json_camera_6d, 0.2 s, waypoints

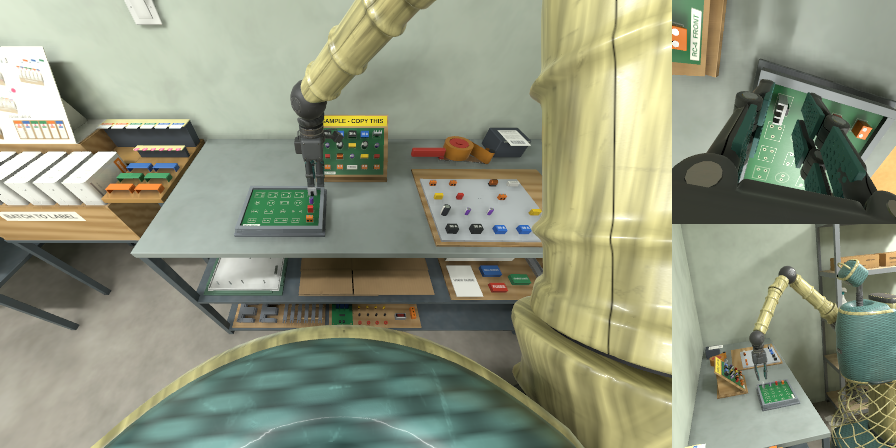R -63 -145 732, 1 65 76, 0 76 -65, 31. Base. Camera 554, 0 -65 -76
{"arm": {"position": [-0.063, -0.145, 0.732], "rotation": [1.000, -0.007, -0.005, 0.002, 0.758, -0.652], "gripper": 0.031}, "base": [0.000, 0.000, 0.000]}

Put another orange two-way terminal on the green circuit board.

{"arm": {"position": [-0.028, -0.149, 0.726], "rotation": [1.000, -0.007, -0.005, 0.002, 0.757, -0.653], "gripper": 0.030}, "base": [0.000, 0.000, 0.000]}
